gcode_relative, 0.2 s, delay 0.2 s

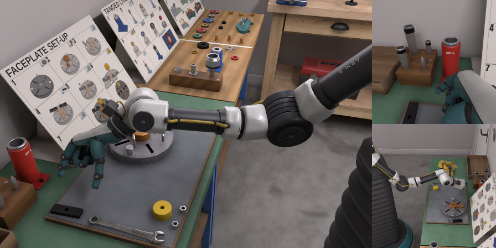R 654 -335 75, 37 53 -76, 82 -57 0, 55, tips 15 -1 124, 15 94 126, 6 43 74, -10 40 66, -22 39 59. Base. Camera 520 268 633, -15 -80 -58, -98 19 0

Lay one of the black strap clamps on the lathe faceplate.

G91 G1 X2.3 Y1.9 Z-0.8 A0.1 B0.1 C1.5 S55.3
